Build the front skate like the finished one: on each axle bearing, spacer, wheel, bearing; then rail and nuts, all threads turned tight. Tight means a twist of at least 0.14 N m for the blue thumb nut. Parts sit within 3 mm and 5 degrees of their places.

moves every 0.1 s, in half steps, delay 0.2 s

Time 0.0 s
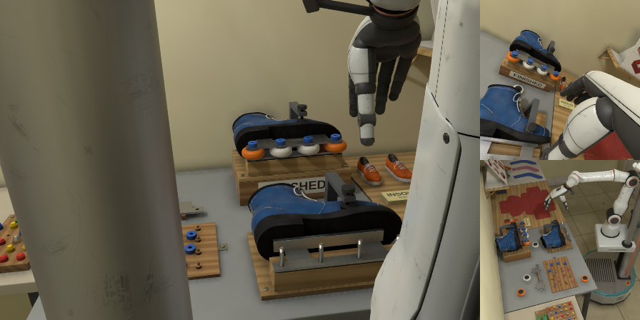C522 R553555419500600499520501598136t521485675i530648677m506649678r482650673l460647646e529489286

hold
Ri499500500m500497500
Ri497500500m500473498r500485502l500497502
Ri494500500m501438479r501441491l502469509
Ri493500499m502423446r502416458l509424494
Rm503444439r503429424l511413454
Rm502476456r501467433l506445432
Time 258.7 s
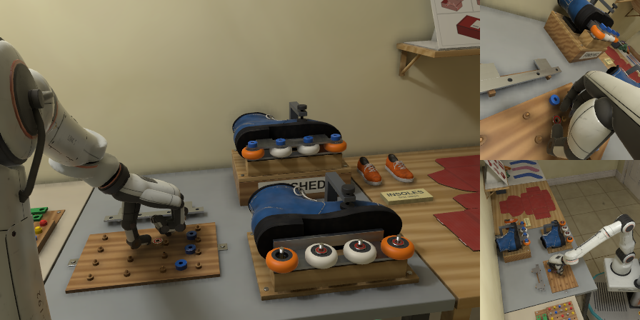C522 R450627440500600499581500559016t524540655i524594656m509562605r486557594l469555584e446518326

hold
Rt500503500i500497500
Rt500505500i500495500
hold
Ri501495500
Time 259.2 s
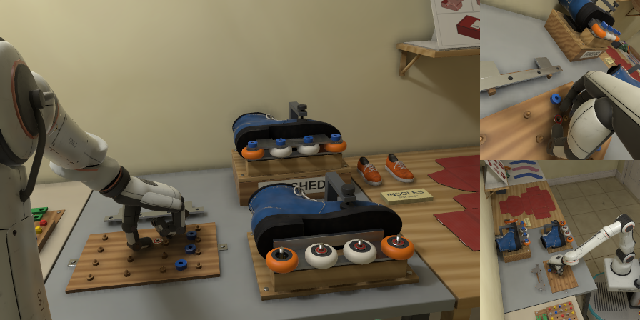C522 R450628440500600500581500559016t524541655i524593656m509562605r486557594l469555584e446518326

Rt500501500i501495500
Rt500501500i501495500
Rt500502500i500495500
Rt500503500i500495500
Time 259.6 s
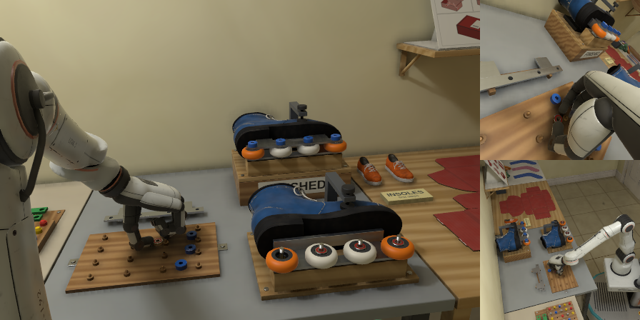C522 R450628440500600500581500559008t524545655i525588657m509561605r486557594l469555584e446518326

Rt500504500i500495500
Rt500504500i501495500
Rt500502498i500497498
Rt501505496i501494496m500500497r500500496l501501497
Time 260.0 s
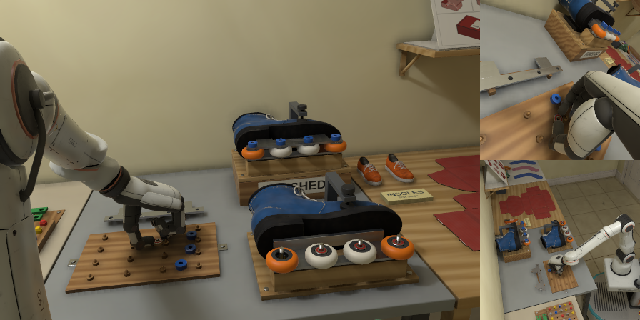C522 R450628440500600500581500559004t524547655i525583657m509561605r486557594l469555584e446518326

Rt501509495i502491494m500500495l501501496
Rt501510495r500500496
Rt501510496i502491496m500500495r500500496l501501496
Rt500507498i500494498m500500496r500500496
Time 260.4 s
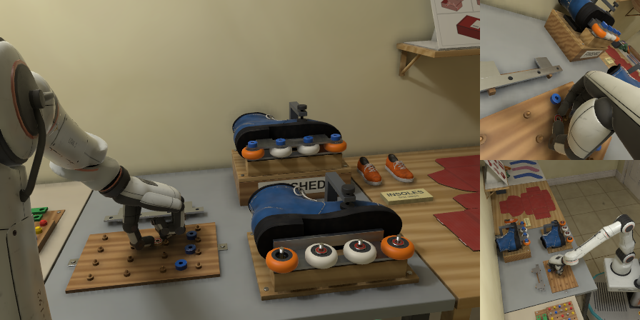C522 R450628440500600500581500559004t525547655i526582657m509562602r486557591l470556582e446518326

Rt500506498i500495498m500500496r500501496l501501497
Rm500500496r500501496l500501497
Rm500500496r500501496l500501497
Rm500500496r499501496l500501497
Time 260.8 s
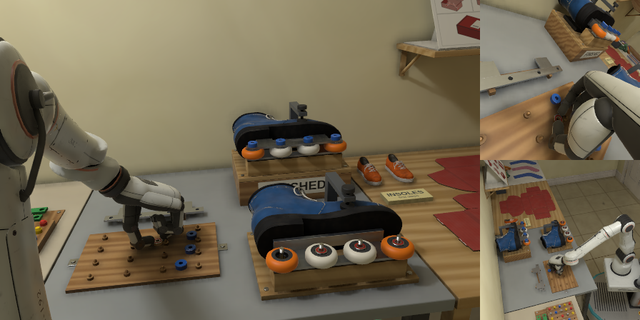C522 R450628440501600500581500559004t525547655i525582657m509562597r486557586l470557578e446518326

R500496498m500501496r499501496l500501497
R498494498
R496488501m500502498r500502498
R498480498
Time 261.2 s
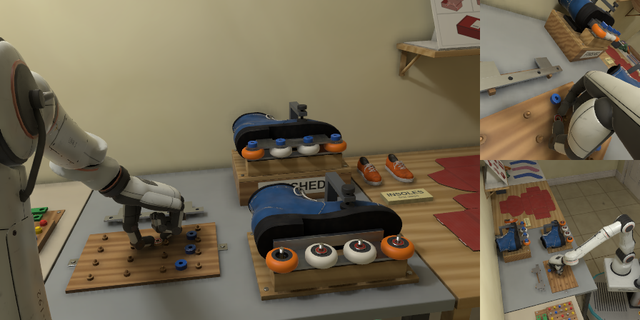C522 R450628440501600500581500559004t525547655i525582657m509562592r486559582l469559574e446518326

R509468492
R523458484
R545450469
R562446458
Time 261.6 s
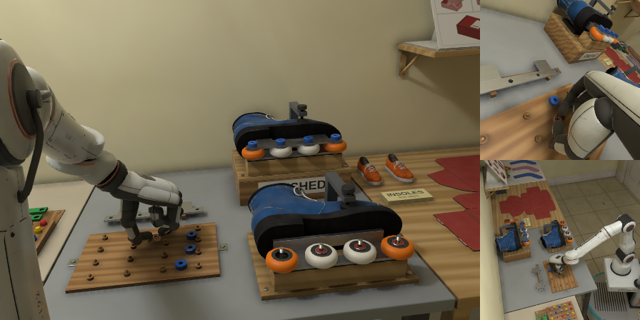C522 R450624440501600500581500559005t525547655i525582657m509564590r486560580l469559573e446518324

R570442451i501494497m500500499r499501499
R576438448t500507497i501493497
R576438448t501508496i502492496
R576442448t501509496i502491496
